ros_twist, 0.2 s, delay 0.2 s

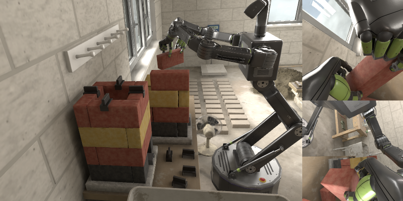R 525 -141 405, 38 34 -86, -65 76 2, 31, tips 13 15 124, 14 79 125, 6 45 63, -10 43 56, -22 42 51. L 606 -70 401, 11 10 -99, -65 76 0, 33, tips 17 -13 125, 17 -77 125, 6 -45 62, -10 -42 56, -22 -42 50. Base. Camera 457 1477 813, 16 -88 -44, -99 -14 -7

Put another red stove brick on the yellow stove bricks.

right_twist: {linear: {x: 0.000, y: 0.002, z: 0.084}, angular: {x: 0.00, y: 0.00, z: 0.00}}
right_gripper: {position: 0.016}
right_thumb: {thumb_x: 0.009, thumb_y: -0.004, thumb_z: 0.004}
right_index: {index_x: 0.000, index_y: 0.000, index_z: 0.000}
right_middle: {middle_x: 0.000, middle_y: 0.000, middle_z: 0.000}
right_ring: {ring_x: 0.000, ring_y: 0.000, ring_z: 0.000}
right_little: {little_x: 0.000, little_y: 0.000, little_z: 0.000}
left_twist: {linear: {x: -0.001, y: 0.000, z: 0.083}, angular: {x: 0.00, y: 0.00, z: 0.00}}
left_gripper: {position: 0.018}
left_thumb: {thumb_x: 0.000, thumb_y: 0.000, thumb_z: 0.000}
left_index: {index_x: 0.000, index_y: 0.000, index_z: 0.000}
left_middle: {middle_x: 0.000, middle_y: 0.000, middle_z: 0.000}
left_ring: {ring_x: 0.000, ring_y: 0.000, ring_z: 0.000}
left_little: {little_x: 0.000, little_y: 0.000, little_z: 0.000}
cmd_vel: {linear: {x: 0.000, y: 0.000}, angular: {z: 0.00}}
